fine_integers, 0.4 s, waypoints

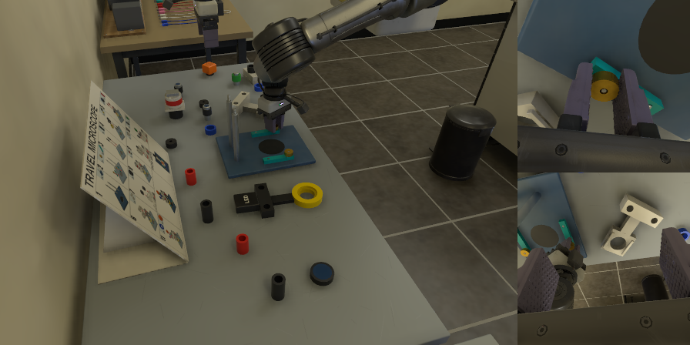R 489 -84 296, 0 0 -100, 0 -100 0, 94. L 326 45 44, 0 0 -100, 89 46 0, 23. Base. Camera 645 1016 694, -21 -74 -64, -96 27 -1
48912,-8365,29648,31406,-6,15,9400,32551,4503,4379,-16396,-26792,56,2267,0,0,0

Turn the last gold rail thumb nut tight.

48864,-8350,29632,31412,-6,7,9400,32531,4635,4431,-25359,-18457,-49,1967,-1,5,0
